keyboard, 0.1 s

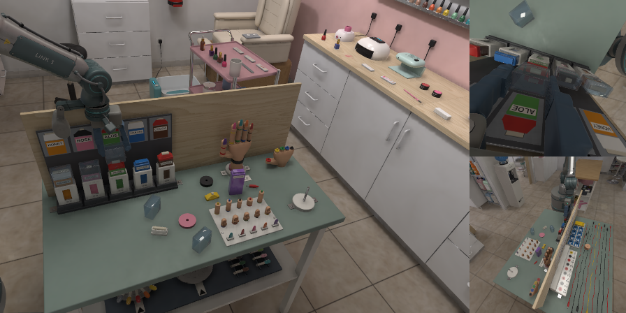R -327 669 796, -2 100 3, -91 -1 -42, 58. Base. Camera 878, 7 63 77, 99 -12 0

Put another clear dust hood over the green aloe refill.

> f6 x4
